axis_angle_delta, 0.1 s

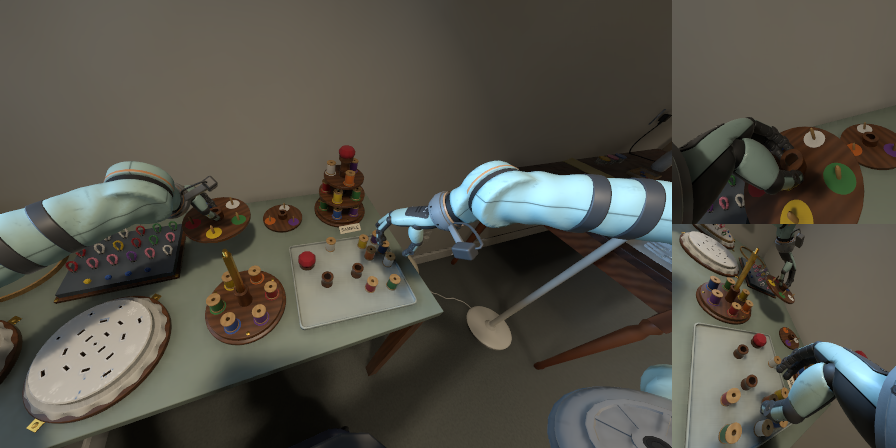R 439 -269 173, 0 1 -100, 82 58 1, 40, tips 13 13 104, 20 66 105, 6 66 105. L 661 83 143, 14 -40 -91, -95 -32 0, 23, tips 13 -22 104, 21 -57 105, 5 -56 105. Base. Head -20 31. Camera 212 -31 519, 64 -29 -71, -33 -94 9

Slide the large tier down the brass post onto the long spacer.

right position: 0.0 0.0 0.0; rotation: -0.94 -0.33 -0.11 0.1; thumb: 0.0 0.0 0.0; index: 0.0 -0.1 0.0; middle: 0.0 0.0 0.0
left position: -2.9 -0.6 4.2; rotation: -0.02 0.01 -1.00 7.3; gripper: 0.8; thumb: 0.2 -2.0 -0.6; index: -0.2 1.1 -0.3; middle: 0.0 0.9 -0.3
base: 0.0 0.0 0.0
